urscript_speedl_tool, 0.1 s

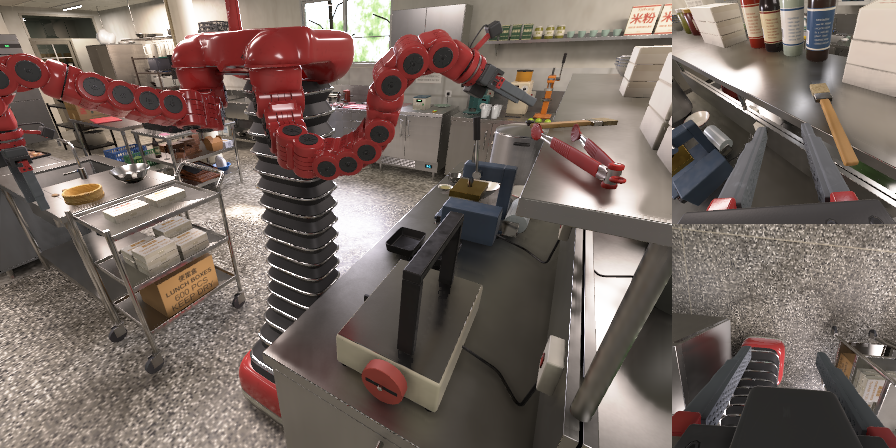R -754 309 745, 0 100 0, -83 0 56, 80. L 417 113 788, 89 44 12, 14 0 -99, 42. Camera 747, -1 47 88, 100 3 0

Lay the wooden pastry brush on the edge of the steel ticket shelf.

speedl(in_tool([0.000, 0.001, 0.000, 0.00, 0.00, 0.00]), a=5) # right
rq_move(0) # right
speedl(in_tool([-0.005, -0.020, -0.006, 0.00, 0.00, 0.00]), a=5) # left
rq_move(122) # left
